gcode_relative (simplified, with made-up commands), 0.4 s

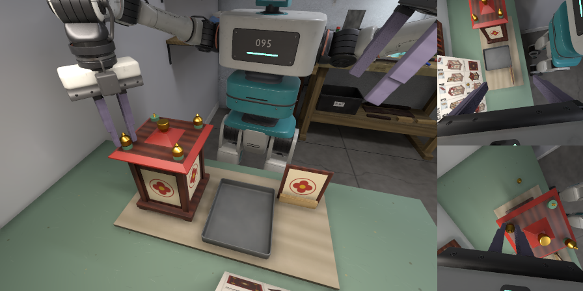R 567 -218 272, 0 0 -100, -85 53 0, 25. L 386 245 409, 3 -31 -95, -100 -8 0, 128. Base. Camera 840 122 552, -73 -28 -62, -37 93 1

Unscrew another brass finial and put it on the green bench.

T1 G91 G1 X0.0 Y0.0 Z0.0 A0.0 B0.0 C12.9 S19.0
